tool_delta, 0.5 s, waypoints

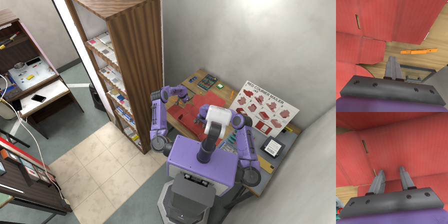R 276 1288 782, 0 100 0, -71 0 71, 41. L 146 1256 1000, 22 95 22, -70 0 71, 0. Base. Camera 1442, 0 82 58, 100 0 0

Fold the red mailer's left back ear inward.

R501500510500500500501 L478479514500500500501 B500500500
